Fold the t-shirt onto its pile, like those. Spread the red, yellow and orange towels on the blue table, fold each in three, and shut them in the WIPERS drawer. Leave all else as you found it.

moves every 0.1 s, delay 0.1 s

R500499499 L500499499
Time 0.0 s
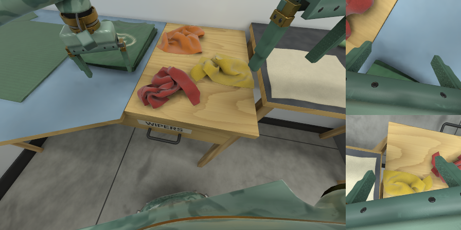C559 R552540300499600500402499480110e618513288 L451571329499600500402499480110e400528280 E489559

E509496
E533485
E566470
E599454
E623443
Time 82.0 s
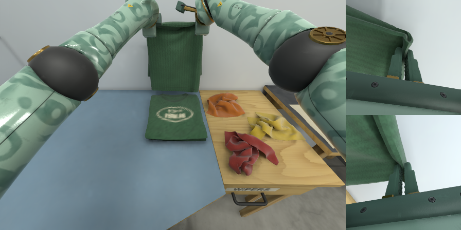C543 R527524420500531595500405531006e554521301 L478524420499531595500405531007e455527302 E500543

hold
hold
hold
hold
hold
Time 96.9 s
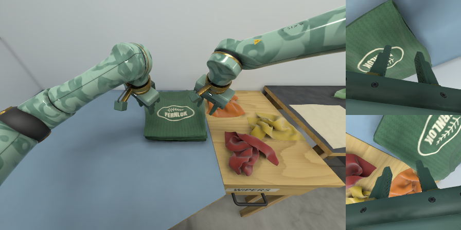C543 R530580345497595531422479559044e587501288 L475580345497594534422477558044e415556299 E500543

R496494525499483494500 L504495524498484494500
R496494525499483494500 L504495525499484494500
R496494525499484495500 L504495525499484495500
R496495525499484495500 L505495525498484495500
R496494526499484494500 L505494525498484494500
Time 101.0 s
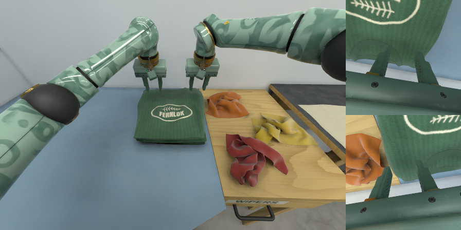C543 R525574370500597525400500500044e570515299 L480574370500597525400500500044e436545303 E500543

R493503524509504499500 L493503526509497501500
R493505528512505499500 L493506529511496501500
R494507530513506499500 L494507530513495501500
R494508529513506499500 L494509530514495501500
R495510528513506498500 L495510529514496501500
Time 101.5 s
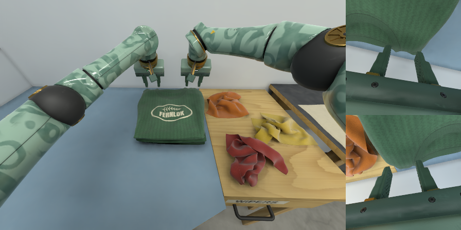C543 R522577383504591541400500508044e561521301 L476577384496591541400499493044e439546303 E500543

R497512526513505498500 L497512527513496501500
R498513525513504499500 L499514525512496501500
R499515521510503499500 L501516521510498500500
R500517518507501499500 L501517517507499500500
R499515513 L500516512505500500500
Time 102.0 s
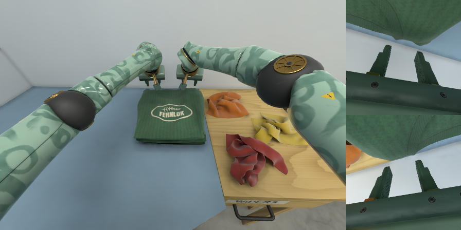C543 R520584397510581558402500518044e551531302 L475584398492581558401500486044e444549303 E500543

R500512508503500500500 L500512508
R500506504 L500506504502500501500
L501501501
hold
hold
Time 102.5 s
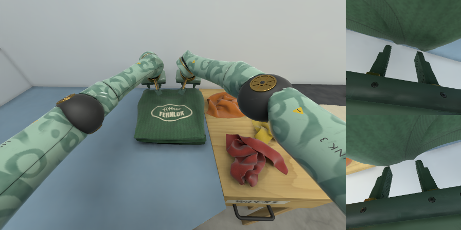C543 R521590401511578562402500518044e546539302 L475590402491578562401500486044e449550302 E500543

R500502499 L500502499
R500505499 L500504498
R500506499 L500505498
R500506499 L500505498
R500506499500499499500 L500506498
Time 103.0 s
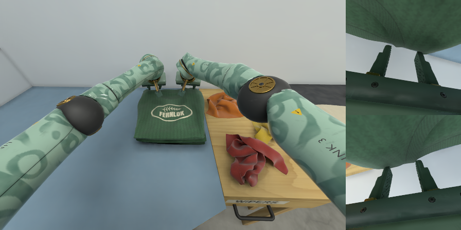C543 R521592401511578562402500518044e546539302 L475592402491578562401500486044e448552302 E500543

R500506499 L500506499500500499500
R499505499 L500506499
R500505499501500500500 L500505498
R500503499 L500503499
hold
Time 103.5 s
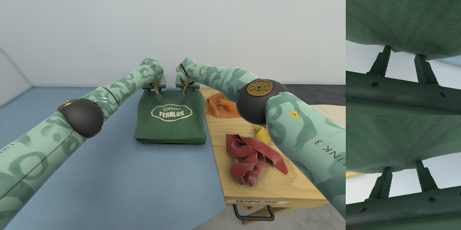C543 R521595401511577562401501517044e546541302 L475595401492578562401501486044e448554302 E500543

hold
hold
R500500499 L500500499
R500501499 L500501499
R500501500
R500502500 L500501500
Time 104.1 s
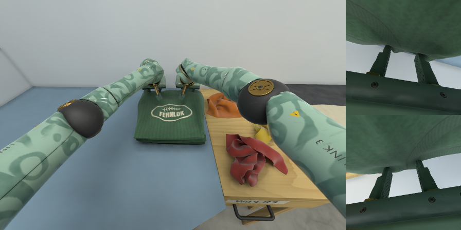C543 R520596401511577562401500517044e547541302 L475595401491578562401500486044e447554302 E500543

L500502500
R500501499
R500502499
hold
R500502500
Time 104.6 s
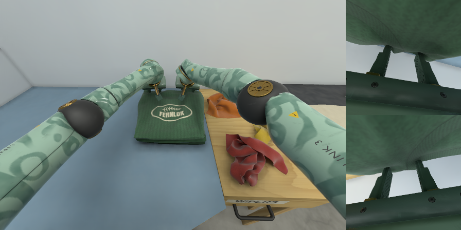C543 R520596401511577562401500517044e546542302 L475595401491578563401500486044e448554302 E500543

hold
hold
L500502500
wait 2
R500502500499500500490 L500502499500501500490
R500502500499500500490 L500502499500501500490
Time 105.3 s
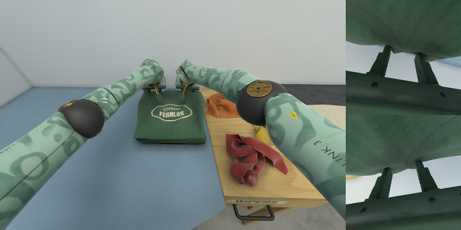C543 R520597401511577562401501517044e546542302 L475595401491577563401500486044e448554302 E500543

R500503500500500500490 L500502500499500500490
R500503499500500501490 L500502500499500500490
R500502499500500501490 L500502500500500499490
R500503500499500500490 L500503500500500499490
R500503500499500500490 L500502500500500500490
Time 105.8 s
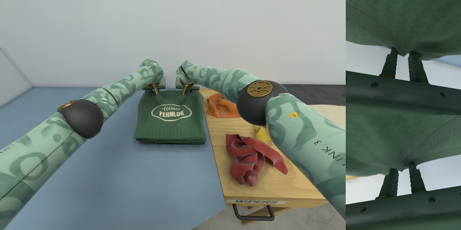C543 R520597401511577563401500517016e547542302 L475596401492577563401500487015e447554302 E500543

R501503499500500500492 L501502500499500500492
R501503499500500500494 L501503500499500500494
hold
hold
hold
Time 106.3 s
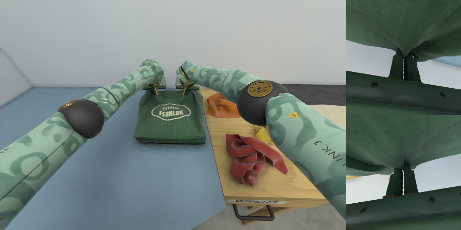C543 R520597401511577563401500517005e547542303 L475596401492577563401500487004e448554302 E500543

hold
R500503500499500500490
hold
hold
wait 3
R500504499
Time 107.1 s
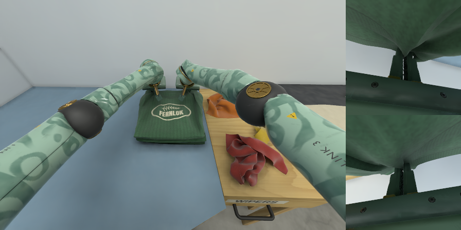C543 R521597401511577563401500517004e546542302 L475596401492577563401500487004e448554302 E500543

hold
R500503500
hold
hold
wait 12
R500504499
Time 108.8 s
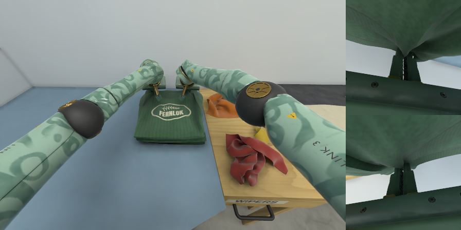C543 R521597401511577563401500517004e546542302 L475596401492577563401500487004e448554302 E500543

L500503500
R500503499
hold
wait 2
R500504500
hold
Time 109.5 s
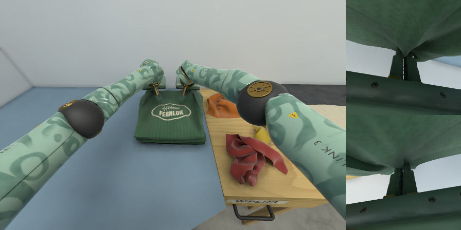C543 R521597401511577563401500517004e547542303 L475596401492577563401500487004e448554302 E500543

hold
hold
R500503499
hold
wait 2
R500504500
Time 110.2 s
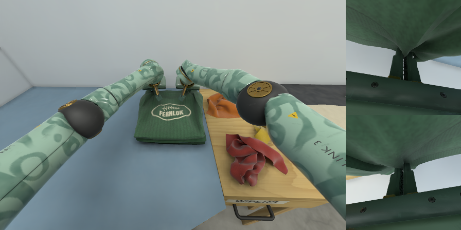C543 R521597401511577563401500517004e546542303 L475596401492577563401500487004e448554302 E500543

hold
hold
hold
R500503499
hold
hold
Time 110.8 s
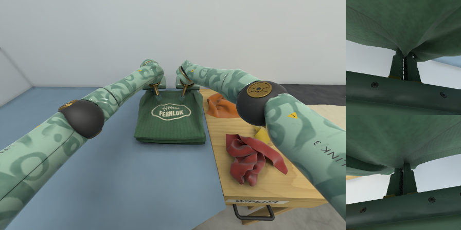C543 R521597401511577563401500517004e546542303 L475596401492577563401500487004e448554302 E500543

hold
R500504500
hold
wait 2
R500503499
hold
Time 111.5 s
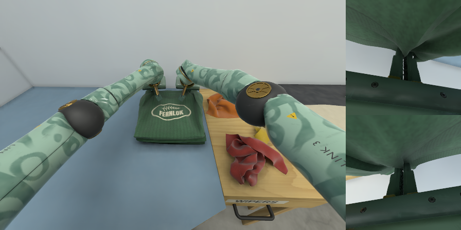C543 R521597401511577563401500517004e546542303 L475596402492577563401500487004e448554302 E500543

hold
hold
R500503500499500500540 L499502500500500500540
R500503500499500500540 L500501500500500500540
R500502499499500500526 L500501499499500500540
hold
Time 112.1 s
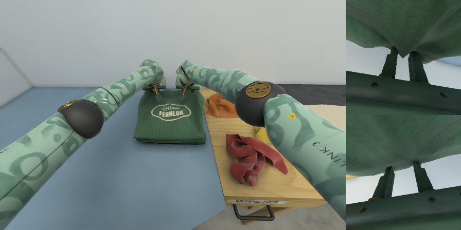C543 R521597401511577562401500517043e546542302 L475596401492577563401500487036e447554302 E500543

L499501500
R500502499500501500500 L499502500
R500501499
L499501499
hold
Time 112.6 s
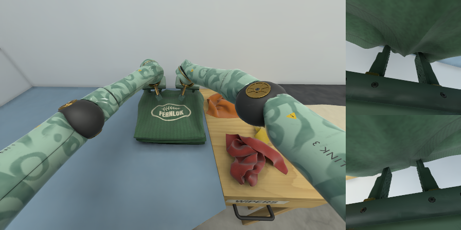C543 R520597401511577563402501517046e546542302 L475596401492578562401500487046e448554302 E500543

L499500500
hold
R501501499
hold
hold
R500495499 L499495499
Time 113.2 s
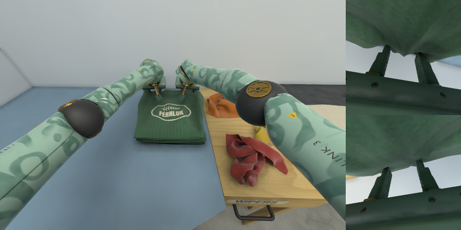C543 R520597401511577563402501517046e546542302 L475596401492578562401500487046e448554302 E500543

R501487498499500501500 L499489498
R501479495498500501500 L500481496
R501474492498500501500 L500476493499499499500
R500474489496500501500 L499475490497499499500
R500475486494501501500 L500477486494500500500
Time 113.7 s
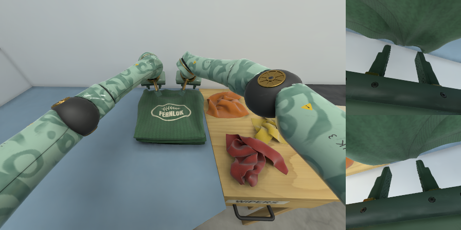C543 R520589399510579561401500517046e550535302 L475588400492578562401500486046e445552303 E500543

R499477480493501501500 L500478480493500499500
R500479475493500501500 L499479475492500499500
R500483472493500501500 L499483472492500499500
R500487472493500502500 L500487472493500499500e485497500
R500492476494500501500 L500492476494500499500
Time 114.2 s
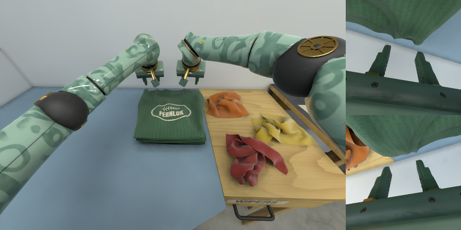C543 R520577388509585552402500517046e557522301 L474577389493585552401500486046e438549303 E500543

R500495481495500501500 L500494481
R500498489 L500497489497500500500
hold
hold
hold
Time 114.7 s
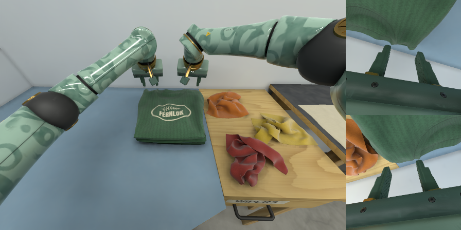C543 R520575380508589546401500517046e562517300 L474575381494588547401500486046e434549303 E500543

L500500499
R500499499
hold
L500500499
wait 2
R502499496500502500500 L502500495500502501512
R505498491499503501500 L504500489500506502500
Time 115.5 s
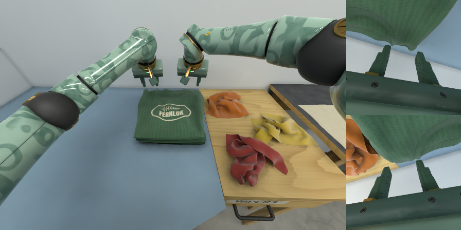C543 R520575380508589546402500518046e562517300 L475575380494588546401500487048e434549303 E500543

R508496487498505503500 L505499484499510504500
R510495483498506504500 L506498480499512505500
R511495480497507504500 L508499477499514506500
R513494479497508504500 L508500475498516507500
R513495478497508504500 L508500474498517507500
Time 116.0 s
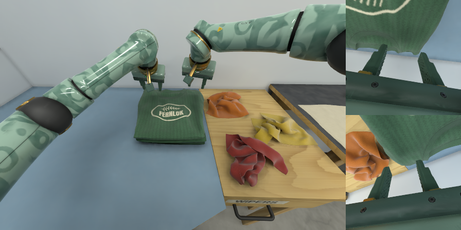C543 R525573372507591542404495528046e570512298 L478575370496588547401491508058e429552302 E500543

R513495477496508505500 L508499475498517507500
R512495477496509505500 L509499475498517507500
R512495477497509504500 L509500476498517507500
R512495477497508504500 L508500476498517507500
R512495478496508505500 L508500477498517507500
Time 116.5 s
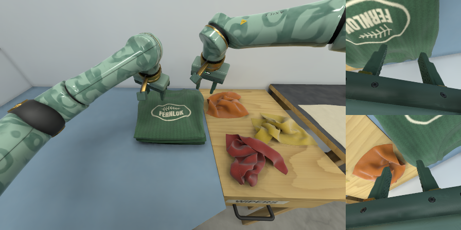C543 R532570360506593536410489543046e581507293 L483575357498589545410479539058e425553301 E500543

R512496478496508505500 L509499478498517507500
R512496477497508504500 L509500479498517507500
R511496476497508504500 L508500479498516507500
R510496477496509505500 L507500479498516507500
R511496477496510505500 L508500479498517507500
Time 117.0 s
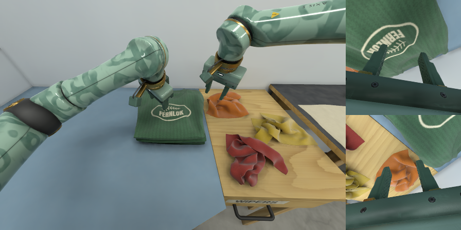C543 R538568348502596529419485557046e592505287 L487576346500591542431470565058e423552301 E500543

R511496477497510504500 L508501480499517507500
R511496475497513504500 L509502479499516507500e504502501
R512496474496516504500 L509505479499516507500
R512496475496517503500 L510509479499517507500
R512497474496518503500 L510511479499517507500
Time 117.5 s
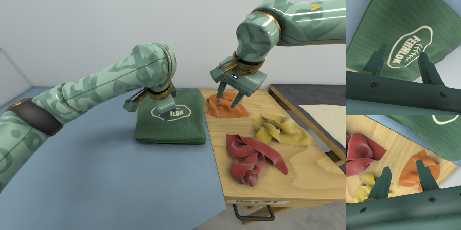C543 R545566335501597523437483576046e602504281 L492577335501591540459463584058e424552301 E500543

R511497474496518504500 L509513479499516507500
R510497475496518504500 L508515482499516507500
R509497477496518503500 L507516486499516507500
R506498479496517503500 L504517490499515507500e506518497
R502499482497517503500 L502517494499511505500
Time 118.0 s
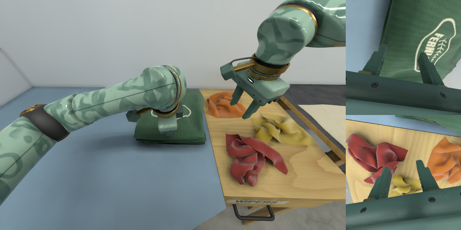C543 R550564322501599516467485593046e610504274 L496586326501592538491462592058e427556301 E500543

R500499484497518503500 L501517497499507503500
R500499487496516502500 L500517499
R500500490497514502500 L500516500
R500500493498511501500 L500513500
R500500495498508501500 L500510499
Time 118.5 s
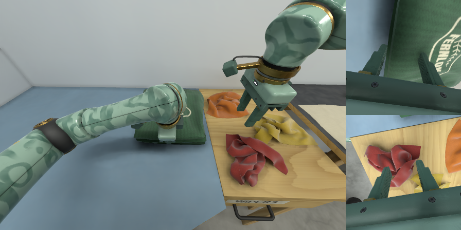C543 R551564315500599510497490599046e612505272 L496595325501593537501463593058e428566299 E500543

R499499497
hold
R500499499500500500500
hold
R500500500
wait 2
R499500500 L499499500
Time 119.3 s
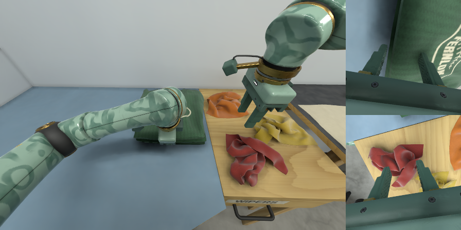C543 R551564314500600509502491600046e613505272 L496597325501593537501463593058e428568298 E500543

hold
hold
hold
L500499500500500500460
L500499500500500500460
L500500499500500500460
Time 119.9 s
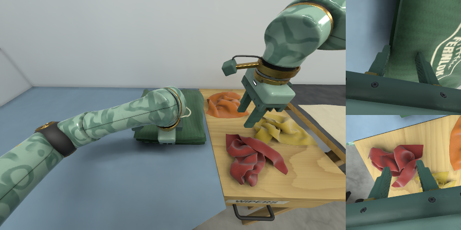C543 R551565315500600509502491600046e612505272 L496597325501593537501463593032e428568298 E500543

L500500499500500500491
L500500499500500500495
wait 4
L500500500
hold
L500501500
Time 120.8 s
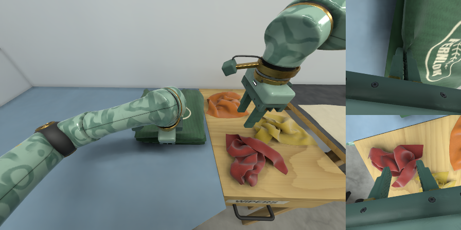C543 R551565315500600509502491600046e612505272 L496597325501593537501463593004e428568298 E500543

hold
hold
L500501501
hold
hold
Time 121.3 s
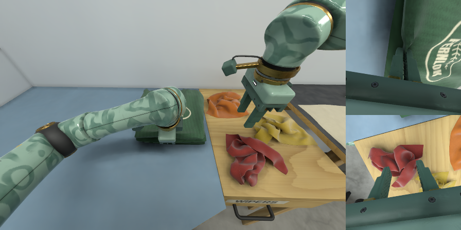C543 R551565315500600509502491600046e612505272 L496597325501593537501463593004e428568298 E500543

L499502500
L499502501
hold
hold
L500502500
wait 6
L499498497499500500500
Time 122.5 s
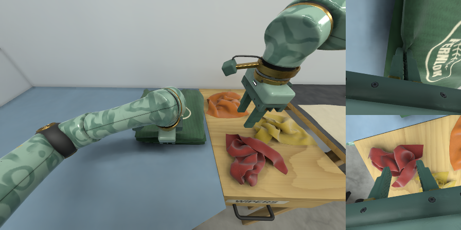C543 R551565315500600509502491600046e612505272 L496597326501593537501463593004e428569298 E500543

L498494494497500500500
L497493490494501501500
L495493486492502501500e496491502
L491495484491504500500
L485498483490506500500
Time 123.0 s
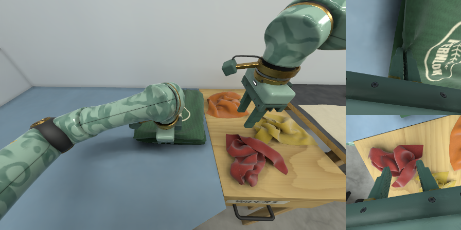C543 R551565315500600509502491600046e612505272 L495595322500595531503469595004e427565299 E500543

L482499485492508501500
L481500487494509501500
L479501489494509501500
L478501490495509502500
L478501491495510502500
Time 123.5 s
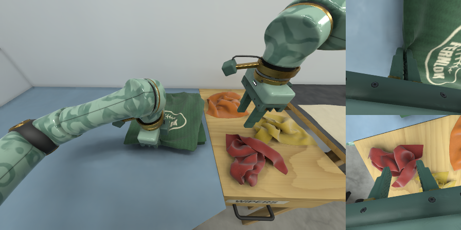C543 R551565315500600509502491600046e612505272 L486595314503598517517483597004e417564296 E500543

L478502491495510501500e481506491
L477502491495509501500e481506490
L478502490495508502500
L479502490496508502500
L479502490496508502500
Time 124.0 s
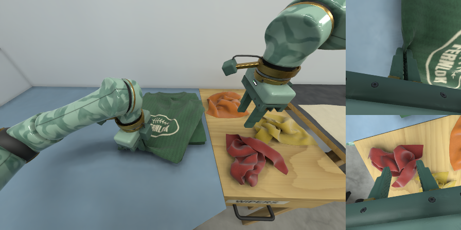C543 R551564314500600509502491600046e613505272 L474595309503600508534491594004e406566291 E500543

L478502491495508503500e481491492
L478502491496508503500
L478501491497507501500
L478502490498507501500
L478502490499507501500
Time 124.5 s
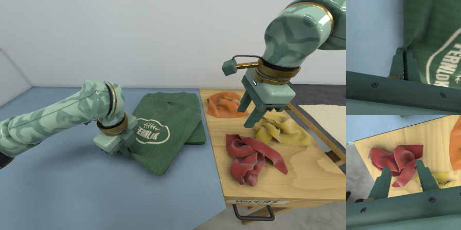C543 R551565315500600509502491600046e612505272 L462597305500600501547499588004e396564285 E500543

L479502490500507501500
L480502491500506500500
L482501492499505500500
L486501494499504501500
L490501495500503501500
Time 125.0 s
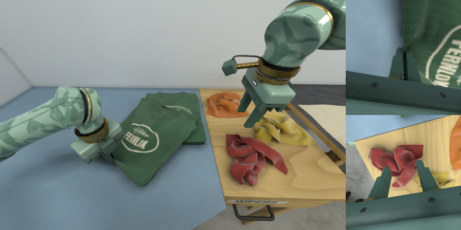C543 R551564315500600509502491600046e613505272 L451598300500600500557500582004e387565277 E500543

hold
hold
hold
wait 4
L499500499
L495500498500502500500
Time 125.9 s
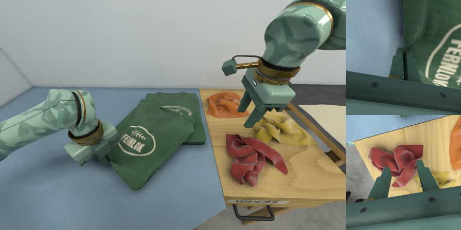C543 R551564315500600509502491600046e612505272 L449598299499600500559500581004e385565275 E500543

L491500496500503500500
L485501493500504500500
L480501491500504500500e485504479
L477501489500505500500
L474502488500506500500
